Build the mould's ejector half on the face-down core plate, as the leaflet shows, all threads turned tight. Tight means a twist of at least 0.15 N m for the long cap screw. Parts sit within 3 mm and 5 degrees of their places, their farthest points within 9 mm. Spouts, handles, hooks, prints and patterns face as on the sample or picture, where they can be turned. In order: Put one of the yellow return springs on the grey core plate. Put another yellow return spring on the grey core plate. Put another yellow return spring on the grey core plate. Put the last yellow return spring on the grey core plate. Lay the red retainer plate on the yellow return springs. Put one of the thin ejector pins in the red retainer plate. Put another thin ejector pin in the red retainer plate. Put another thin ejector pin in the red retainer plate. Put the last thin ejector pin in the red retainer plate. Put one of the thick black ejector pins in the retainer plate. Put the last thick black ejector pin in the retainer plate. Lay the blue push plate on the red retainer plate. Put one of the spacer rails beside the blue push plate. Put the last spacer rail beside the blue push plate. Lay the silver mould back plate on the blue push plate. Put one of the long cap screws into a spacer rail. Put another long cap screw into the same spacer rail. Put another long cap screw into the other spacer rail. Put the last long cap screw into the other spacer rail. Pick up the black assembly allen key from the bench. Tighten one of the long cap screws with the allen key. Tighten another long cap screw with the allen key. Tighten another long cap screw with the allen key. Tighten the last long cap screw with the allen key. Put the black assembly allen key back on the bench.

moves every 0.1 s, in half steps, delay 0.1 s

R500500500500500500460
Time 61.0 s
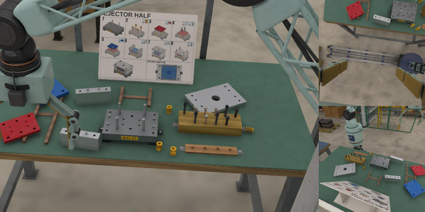C539 R432686440500600500600500496176e541558422

R505504504500500500460
R514510513500498500460
R530522529500498500460
R547532547500496500460
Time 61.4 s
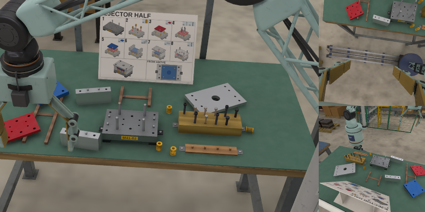C539 R435688443500600500600500497145e542557424

R545532543500496500460
R525516525500498500460
R506502503500500500460
R499498498502500499460
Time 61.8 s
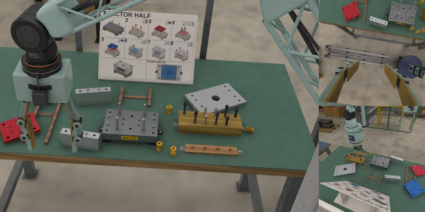C539 R441692448499600500600501499087e545555427

R500500500502500499460
R500500500501500497463
R500500500
R498500501500500500500
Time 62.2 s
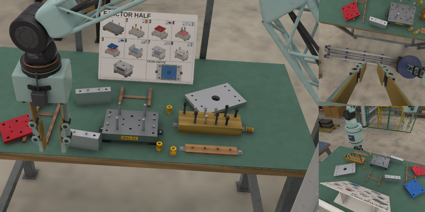C539 R441692448500600500600500499036e544555427

R499500498
hold
hold
R502504508
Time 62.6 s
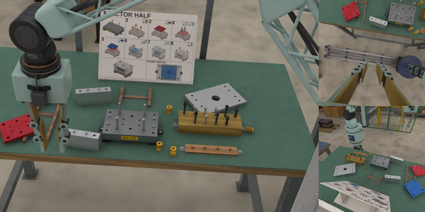C539 R441692448500600500600500499036e545555426

R506510519500498500500
R515522539
R527534563500496500500
R537544582500494500500
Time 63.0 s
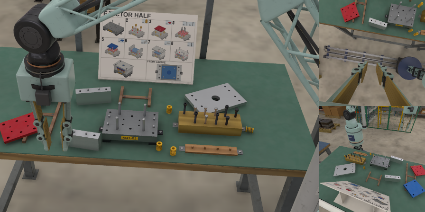C539 R444696456500600500600500500036e545556430

R542550591498494501500
R550554591500494500500
R555556593502494499500
R561556587502492499500
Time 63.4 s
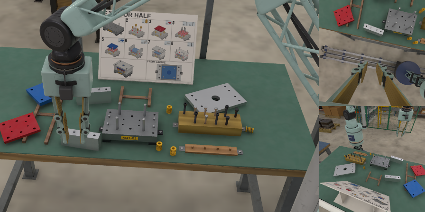C539 R452706472500600499600500504036e546557439

R564554585503492501500
R570554582503494501500
R573554576502494499500
R578554573502494499500
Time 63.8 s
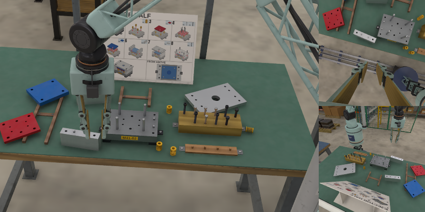C539 R466717489499600499600501509036e549558450

R582554568503494498500
R587552564503494498500
R586552559502494499500
R591552554502494499500
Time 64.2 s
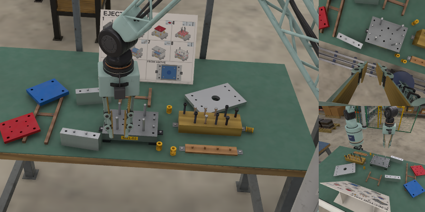C539 R485730504499600499599501515036e554559463

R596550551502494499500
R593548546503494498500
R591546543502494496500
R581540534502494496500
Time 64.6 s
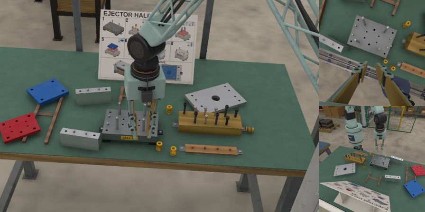C539 R504740514499600499598502519036e560560472

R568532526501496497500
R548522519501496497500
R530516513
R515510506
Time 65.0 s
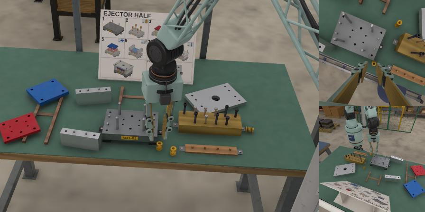C539 R515745519499600499598501522036e563561478

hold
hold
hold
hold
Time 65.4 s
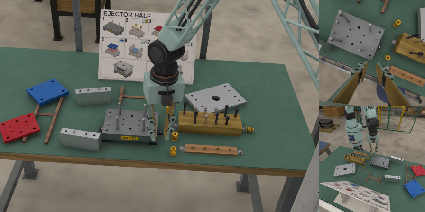C539 R515745519500600500598500522036e563561478

hold
R511500507
R524498518
R547498533
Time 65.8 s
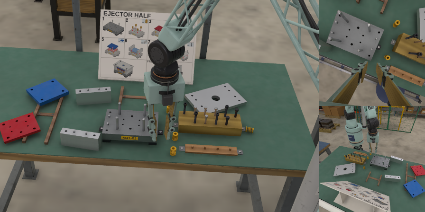C539 R518745521500600500598500522036e564561479

R560498544
R562500545
R554498538
R538498527
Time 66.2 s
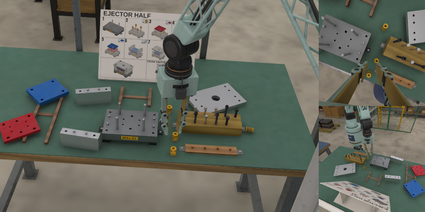C539 R529745529499600499598501522036e572559485

R523500517
R509500508
hold
hold
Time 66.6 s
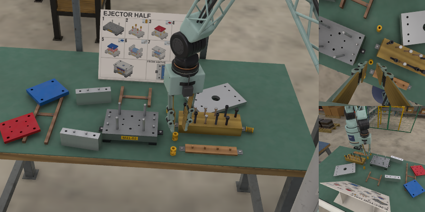C539 R533745531500600499598501522036e574559487

R500500500502500499500
hold
hold
hold
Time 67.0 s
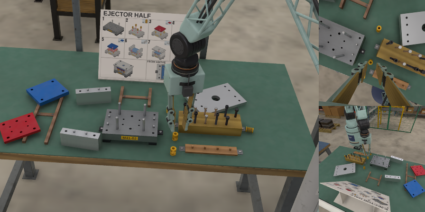C539 R533745532500600500598500522036e574559486

R495512503
R490526506
R490544506
R493552504
R497544502
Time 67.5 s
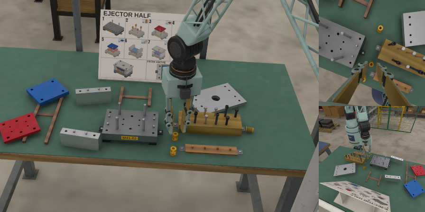C539 R531751532500600500598500522036e569565490

R498530501
R500510500
hold
hold
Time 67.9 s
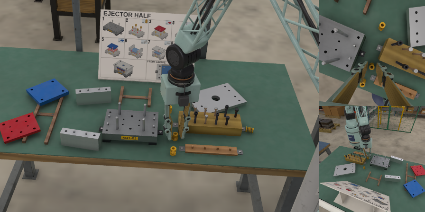C539 R531756533500600500598500522036e568567492

R502500499
hold
hold
R500500500500500500479
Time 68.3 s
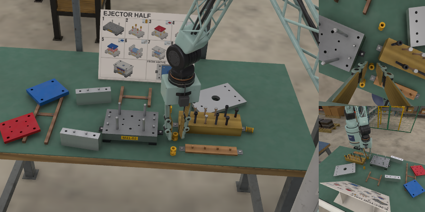C539 R531756533500600500598500522036e568567492

hold
hold
hold
hold
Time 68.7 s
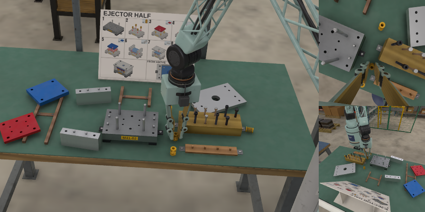C539 R531756533500600500598500522020e568567492

hold
R500490500500500500493
R500472500500500500504
R493444499
R481420499
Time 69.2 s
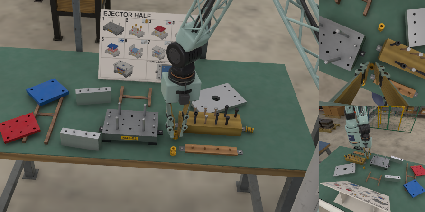C539 R530751533500600500598500522020e570564489

R460414498
R431422496
R412438495
R405448494
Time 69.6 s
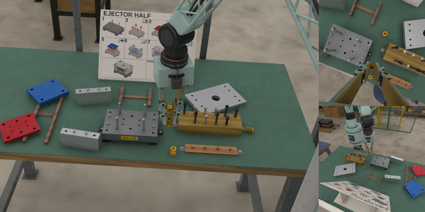C539 R518735532501600500598499522020e570558480

R416458495
R429468497
R448476497
R467484498
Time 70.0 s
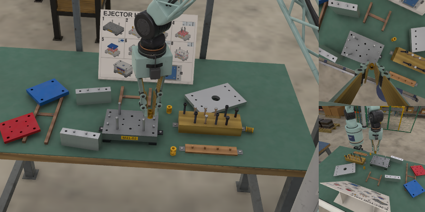C539 R504727531501600500598499522020e565558477

R484492500
R493498499
R498500501
hold
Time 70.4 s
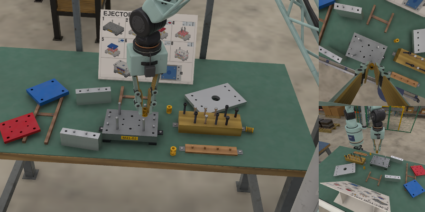C539 R501726531500600500598500522020e565558476

hold
hold
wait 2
R497514499
R495526498
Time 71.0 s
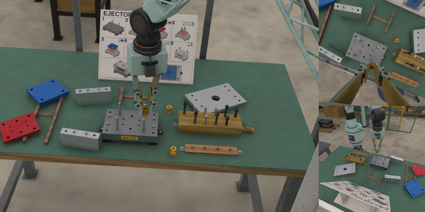C539 R501727531500600500598500522020e564559476

R495532498
R497528499
R500532500
R500544500
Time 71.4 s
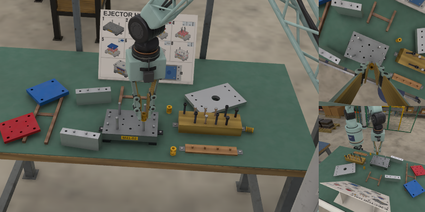C539 R501733531500600500598500522020e561562479

R500552500
R500554500
R500544500
R500528500
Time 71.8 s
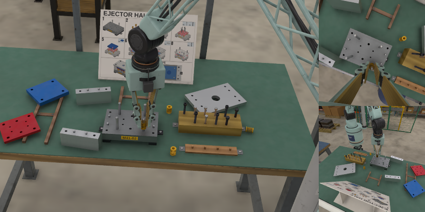C539 R501744531500600500598500522020e557568482

hold
R500502500
hold
hold
R500500500500500500516
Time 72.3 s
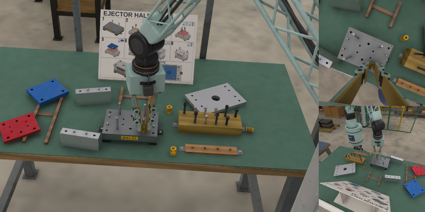C539 R501745531500600500598500522020e557569483

hold
hold
hold
hold
hold
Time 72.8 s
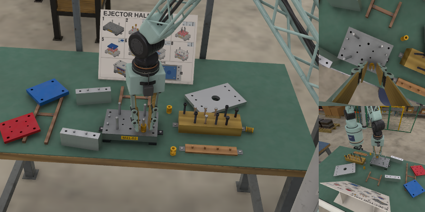C539 R501745531500600500598500522036e557569483

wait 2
R500488500
R500468500
R503444498
R509426495
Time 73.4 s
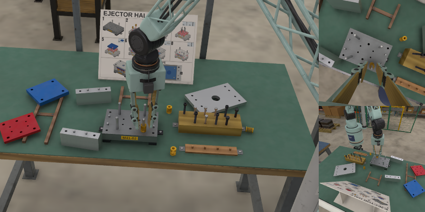C539 R501739531500600500598500522036e559565480

R521430488
R537450477
R554488465
R571524455
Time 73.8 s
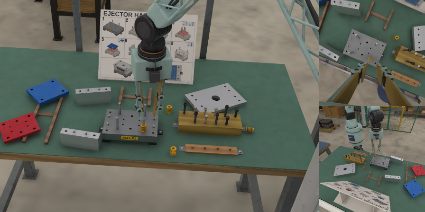C539 R508729526499600501598501522036e567556475

R580548450
R578554451
R568548457
R554544465
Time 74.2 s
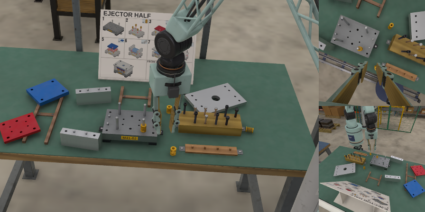C539 R523739517499600501598501522036e570554474

R536536478
R516526488
R505516497
R500508500
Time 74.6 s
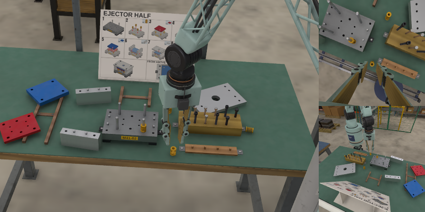C539 R528745514499600500598500522036e569556476

hold
hold
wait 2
R501512497
R502526496
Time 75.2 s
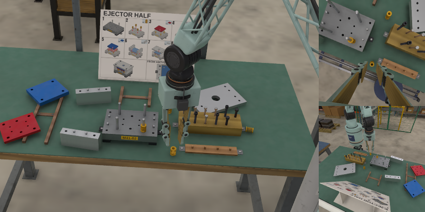C539 R528745514500600500598500522036e568556477

R502542496
R502546499
R500538500
R500526500
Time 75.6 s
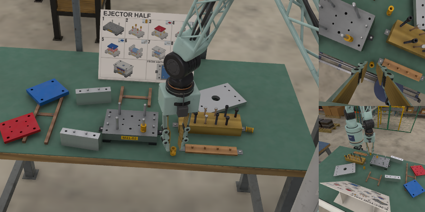C539 R528754513500600500598500522036e564562481

R500512500
hold
R500500500
hold
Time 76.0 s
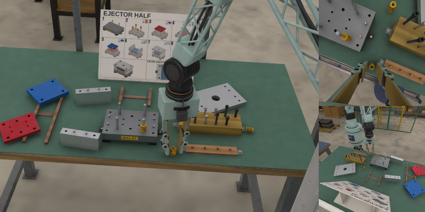C539 R528756513500600500598500522036e563563482

R500500500500500500479
hold
hold
hold
hold
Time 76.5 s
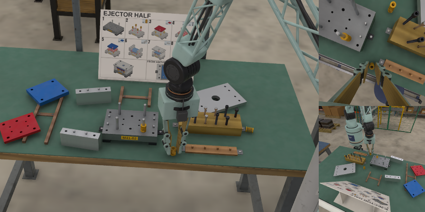C539 R528756513500600500598500522019e563563482

hold
R500496500
R500480500500500500495
R498460501
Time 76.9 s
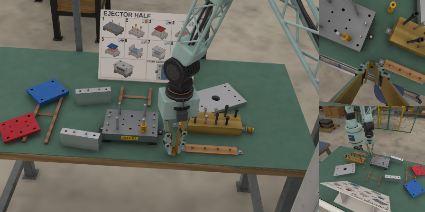C539 R528756513500600500598500522019e563563481

R493442508
R485438522
R470444545
R458454563
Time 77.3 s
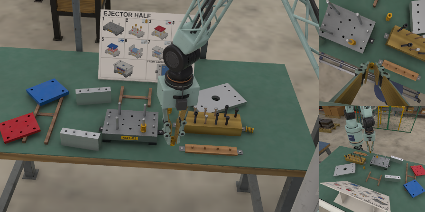C539 R525743517500600500598500522019e569556477

R447462576
R445464582
R443464583
R443464583
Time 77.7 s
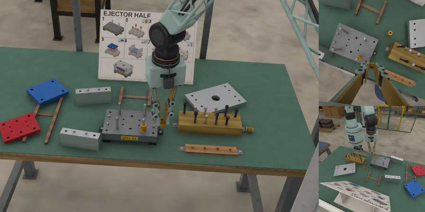C539 R514735533501600499598499522019e568560482

R448466575
R455470567
R463474556
R470480545
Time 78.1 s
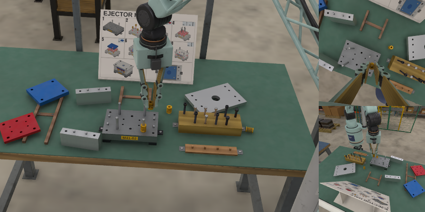C539 R505728547501600499598500522019e566564486

R480490530
R488494519
R495496507
hold
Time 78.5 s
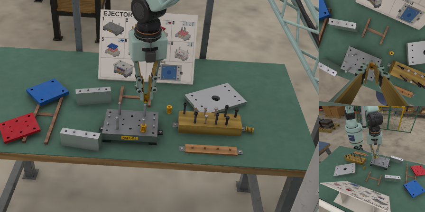C539 R502726552500600500598500522019e565566488

hold
hold
hold
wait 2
R497514499
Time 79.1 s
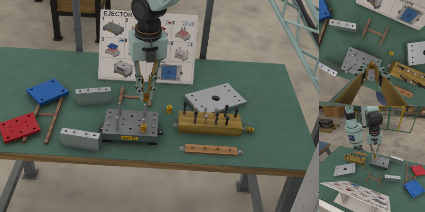C539 R502726552500600500598500522019e565565487

R497528499
R497534499
R500528500
R500530500
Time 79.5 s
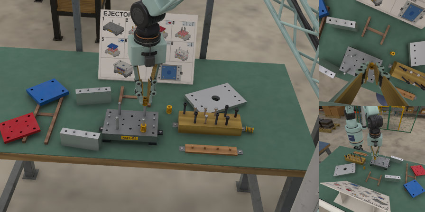C539 R501731551500600500598500522019e563568489

R500544500
R500554500
R500554500
R500542500
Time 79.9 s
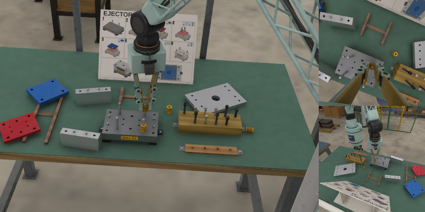C539 R501742552500600500598500522019e560573493

R500526500
R502512499
hold
hold
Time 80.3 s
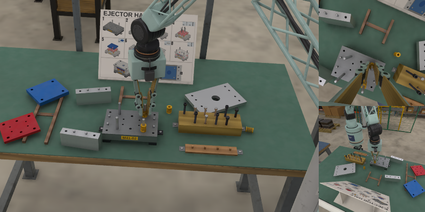C539 R501745551500600500598500522019e559575494

hold
hold
R500502500500500500517
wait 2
R500500500
hold
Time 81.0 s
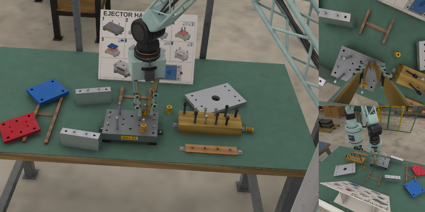C539 R501745552500600500598500522036e559575494

hold
hold
hold
R500488500
R500468500
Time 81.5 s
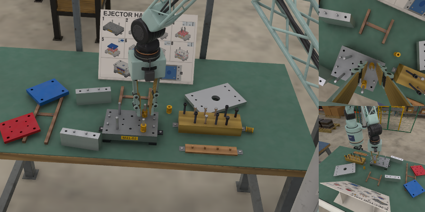C539 R501744551500600500598500522036e559575493

R501444502
R506424506
R519428517
R535450529
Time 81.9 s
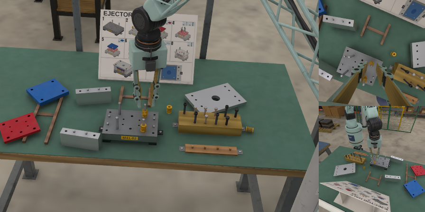C539 R503731553500600501598500522036e565567490

R552490544
R566526555
R573548560
R573556560
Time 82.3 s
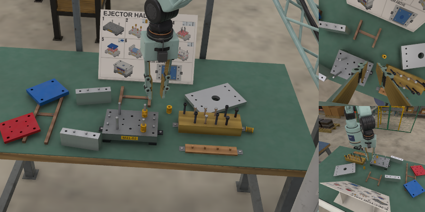C539 R515734563500600500598501522036e571569497

R564552551
R550544540
R532536528
R517526513
